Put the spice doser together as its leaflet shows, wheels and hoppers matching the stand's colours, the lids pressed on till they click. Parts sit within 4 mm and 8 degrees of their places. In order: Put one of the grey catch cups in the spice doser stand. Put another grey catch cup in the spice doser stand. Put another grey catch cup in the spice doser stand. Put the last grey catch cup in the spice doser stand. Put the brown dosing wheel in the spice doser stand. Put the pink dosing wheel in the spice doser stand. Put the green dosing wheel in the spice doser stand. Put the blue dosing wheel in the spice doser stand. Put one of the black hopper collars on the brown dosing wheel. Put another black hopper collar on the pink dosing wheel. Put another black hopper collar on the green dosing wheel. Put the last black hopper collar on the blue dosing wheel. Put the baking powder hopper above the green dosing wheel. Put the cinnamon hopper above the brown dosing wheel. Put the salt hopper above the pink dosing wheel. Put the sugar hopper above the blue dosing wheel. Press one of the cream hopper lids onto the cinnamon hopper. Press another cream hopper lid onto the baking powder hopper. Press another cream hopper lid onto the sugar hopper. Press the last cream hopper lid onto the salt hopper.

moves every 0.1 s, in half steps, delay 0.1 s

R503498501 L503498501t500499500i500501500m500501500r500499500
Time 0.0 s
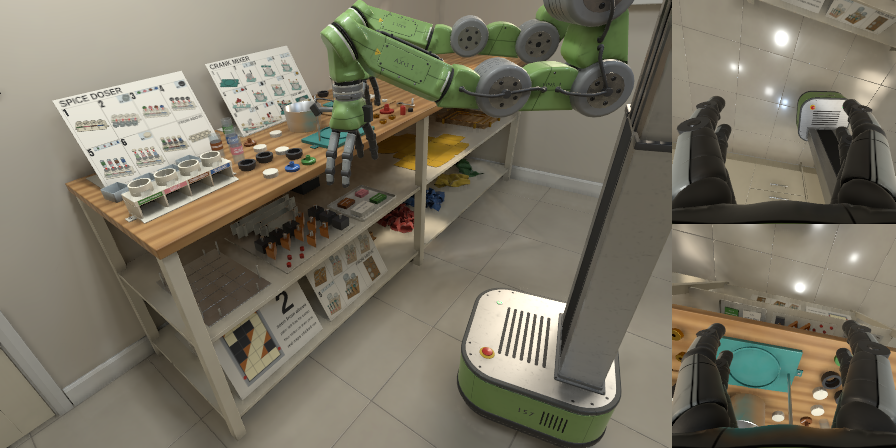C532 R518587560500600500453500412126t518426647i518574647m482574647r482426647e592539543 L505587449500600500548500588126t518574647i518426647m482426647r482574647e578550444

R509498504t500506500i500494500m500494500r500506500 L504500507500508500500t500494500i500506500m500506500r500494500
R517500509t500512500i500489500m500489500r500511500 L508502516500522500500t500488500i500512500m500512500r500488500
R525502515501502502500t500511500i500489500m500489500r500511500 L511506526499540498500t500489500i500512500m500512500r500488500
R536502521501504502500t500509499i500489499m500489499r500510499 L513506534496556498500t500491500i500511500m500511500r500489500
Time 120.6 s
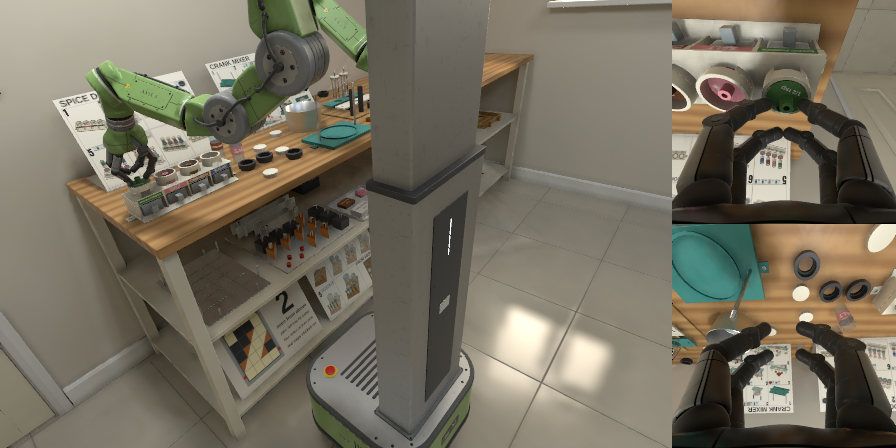C532 R466566564468590530431500427027t518479646i518521647m482522647r482479647e540548505 L362595483474594524434501425027t519522647i518479646m482492642r482507642e449550441

L503514501
hold
hold
R498500501
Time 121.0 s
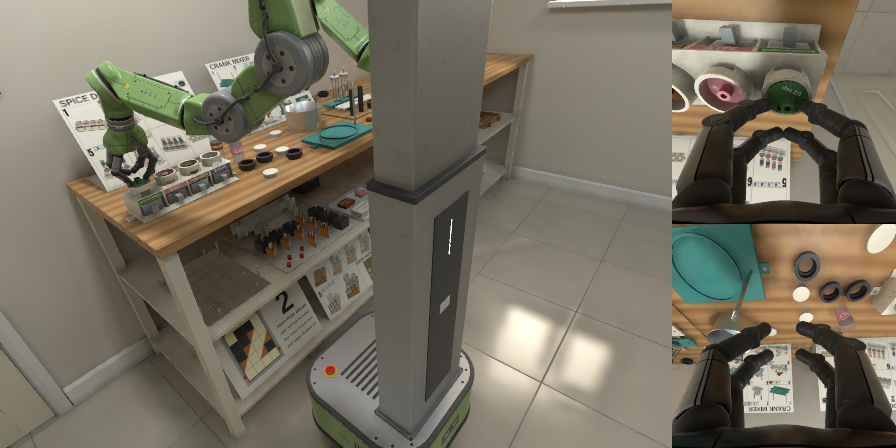C532 R467565564468590530431500427027t518479646i518521647m482522647r482479647e539548505 L362595483475594523434501425027t519523647i518480646m482492642r482507642e448550441

hold
L502508499
L502500499
L502488499
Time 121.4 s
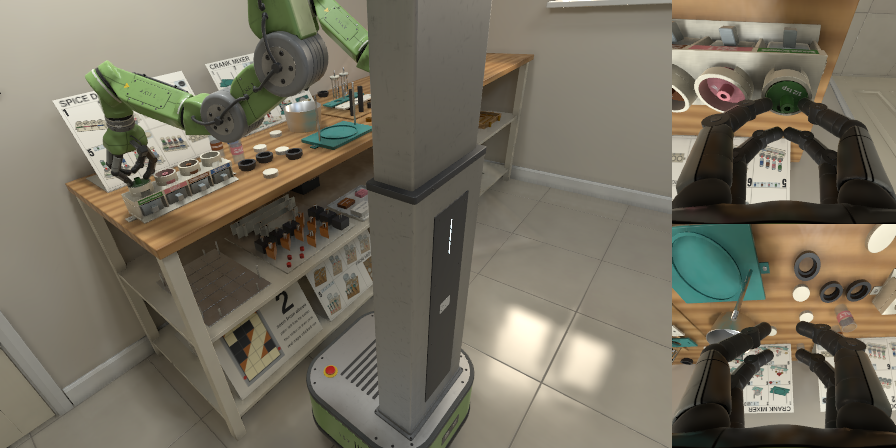C532 R467566564468590530431500427027t518479646i518521647m482522647r482479647e539548505 L362595483475594523434501425027t519522647i518480646m482492642r482507642e448550441

L502474499
L507466496511500514500
L514470492530500535500
L516480488535500539500
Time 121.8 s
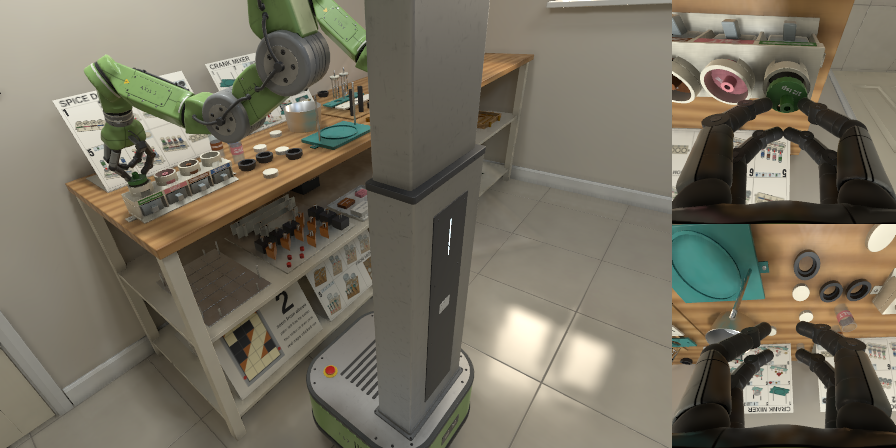C532 R466566564468590530431500427027t518479646i518521647m482522647r482479647e539548505 L362591483470591528434500425027t519522647i518479646m482492642r482507642e450550441

L510486489522500524500
L502494496508500509500
hold
hold
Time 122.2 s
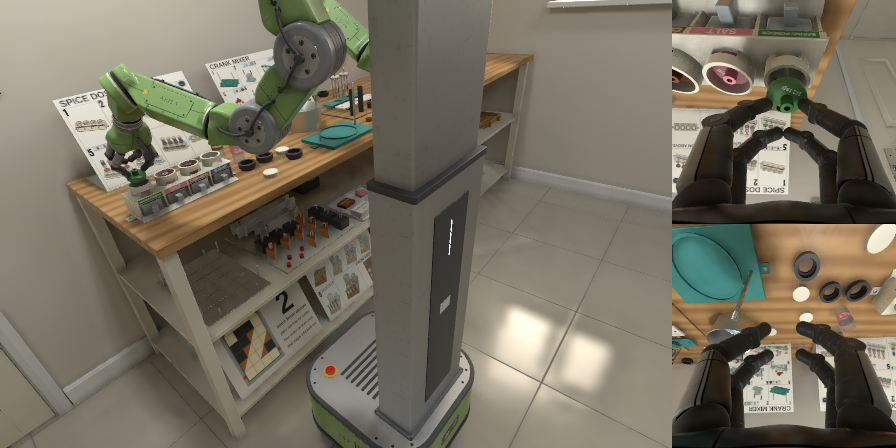C532 R467565564468590530431500427027t518479646i518521647m482522647r482479647e539548505 L363588482456581539433500425027t519522647i518479646m482492642r482507642e461555435

L500512500501500502500
L503520498500500504500
L507520496
L507512496497500499500
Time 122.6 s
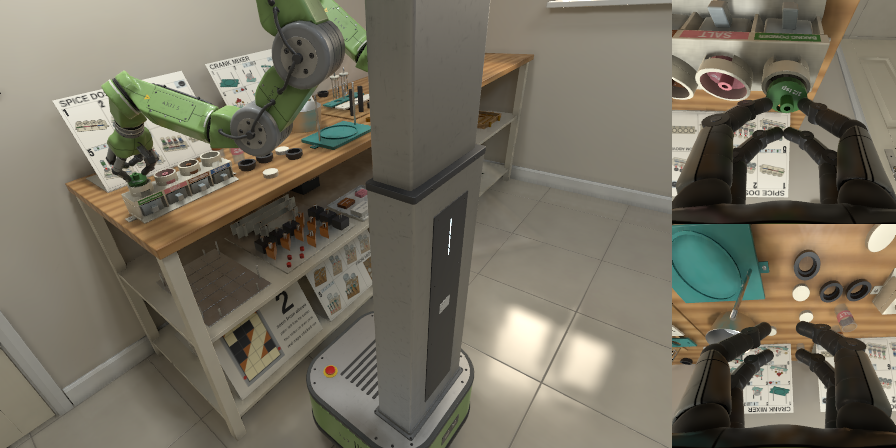C532 R466566564468590530431500427027t518479646i518521647m482522647r482479647e539548505 L363591482455580539433499425027t519522647i518479646m482492642r482507642e463556435

L503508498491500489500
L498506501484500481500
L494506506479500477500
L492506507478500476500
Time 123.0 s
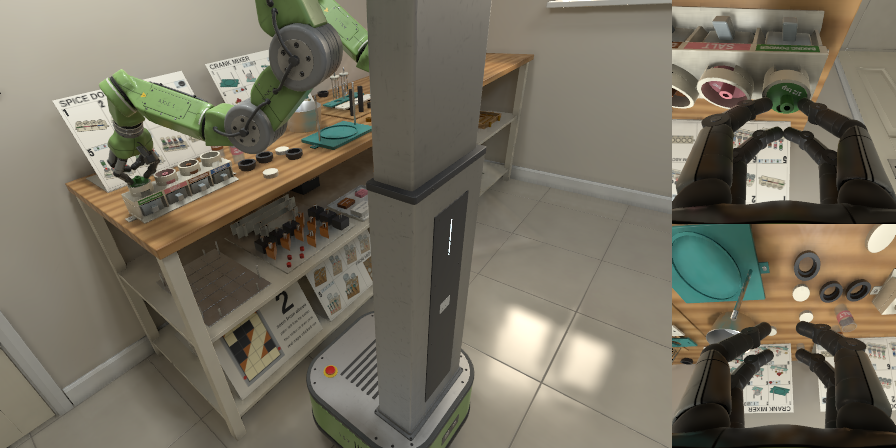C532 R467566564468590530431500427027t518479646i518521647m482522647r482479647e539548505 L363593482462586533433500425027t519522647i518479646m482492642r482507642e459555436

L492506507483500482500
L496508505488500488500
L499512503
L500518500
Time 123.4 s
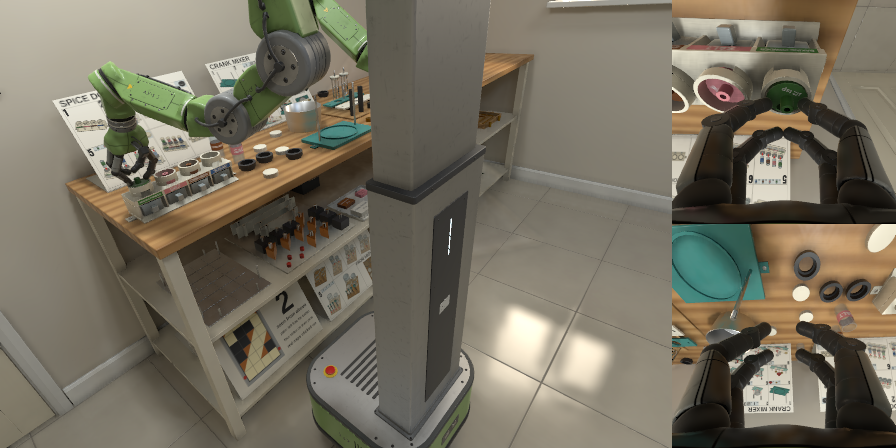C532 R467565564468590530431500427027t518479646i518521647m482522647r482479647e539548505 L362595483473593524433499426027t519522647i518479646m482492642r482507642e450551441

hold
hold
hold
L502510499
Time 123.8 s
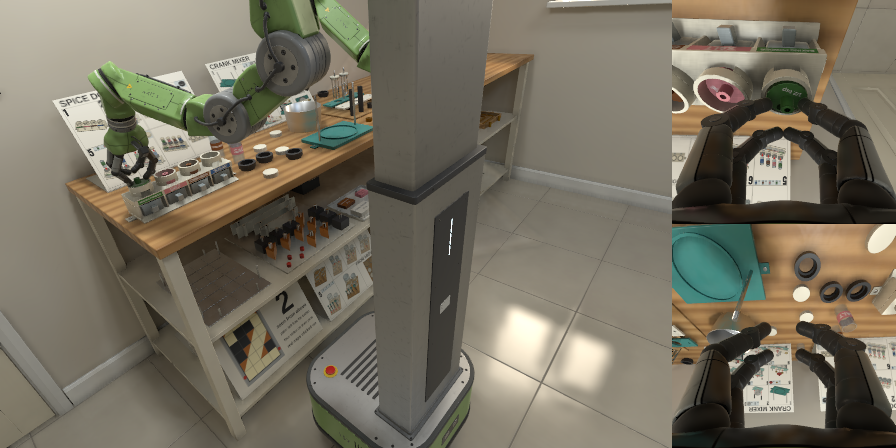C532 R467565564468590530431500427027t518479646i518521647m482522647r482479647e539548505 L362595483473593523433499425027t519522647i518479645m482492642r482507642e449550441

L502500499
L502486499
L502474499505500504500
L509468495522500524500
